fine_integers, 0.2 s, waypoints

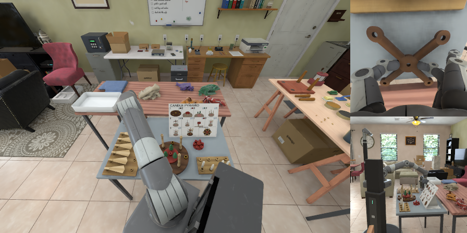R 667 -422 35, 3 1 -100, 93 37 3, 41, tips 0 -33 158, 30 106 172, 0 31 160, -30 95 177. Base. Head -61 44. Camera -19 85 863, 35 -62 -70, -87 -49 0
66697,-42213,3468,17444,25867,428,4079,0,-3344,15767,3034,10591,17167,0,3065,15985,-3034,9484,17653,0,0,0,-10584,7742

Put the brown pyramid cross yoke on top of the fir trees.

65422,-42440,7653,18725,24976,438,2637,0,-1671,15055,3034,10841,17002,0,458,14812,-3034,9437,17674,-1,0,-1,-10582,7742
